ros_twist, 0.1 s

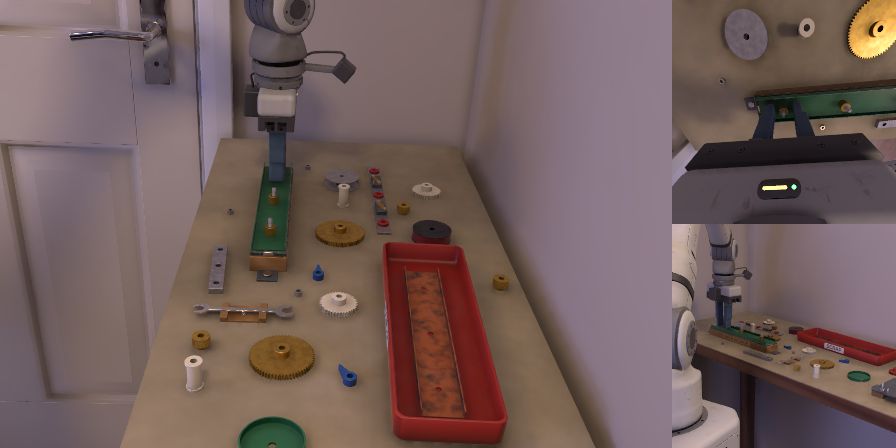R 556 225 41, 0 1 -100, -25 -97 -1, 26. Base. Camera 367 -687 444, 26 85 -47, 96 -27 5

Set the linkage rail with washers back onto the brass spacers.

twist: {linear: {x: 0.001, y: 0.000, z: 0.059}, angular: {x: 0.00, y: 0.00, z: 0.00}}
gripper: {position: 0.026}
cmd_vel: {linear: {x: 0.000, y: 0.000}, angular: {z: 0.00}}
